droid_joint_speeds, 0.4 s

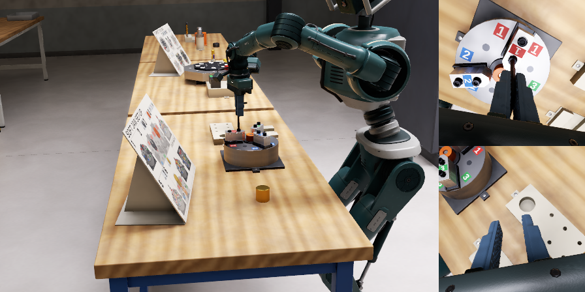R joints 103 91 -101 119 -66 60 -37, 402 -302 199, 31 55 -77, 86 -50 -1, 26. L joints 117 5 -116 88 119 -70 85, 438 -23 177, -1 0 -100, 25 -97 -1, 6. Torso joints 372. Base. Camera 671 1836 692, -8 -94 -32, -100 9 -2

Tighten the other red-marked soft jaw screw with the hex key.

[0.00, 0.00, 0.00, 0.00, 0.00, 0.01, 0.01, 0.76, -0.21, 0.12, 0.28, 0.02, -0.29, -0.22, -2.10, 1.00, -0.002, 0.000, 0.000, 0.000]
